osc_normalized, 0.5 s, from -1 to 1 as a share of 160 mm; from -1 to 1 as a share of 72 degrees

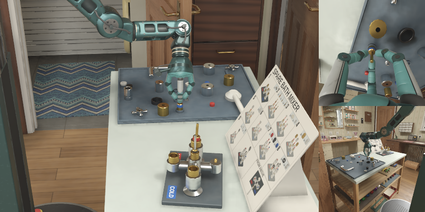R 537 43 70, 0 0 -100, 7 100 0, 20, tips 0 -19 152, 16 9 153, -16 9 152. Base. Camera 382 -1628 956, 4 87 -48, 100 -5 -1

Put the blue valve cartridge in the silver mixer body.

[0.005, 0.001, -0.054, 0.000, 0.000, 0.000, 0.73, 0.000, 0.000, 0.000, 0.000, 0.000, 0.000, 0.000, 0.000, 0.000, 0.000, 0.000, 0.000]
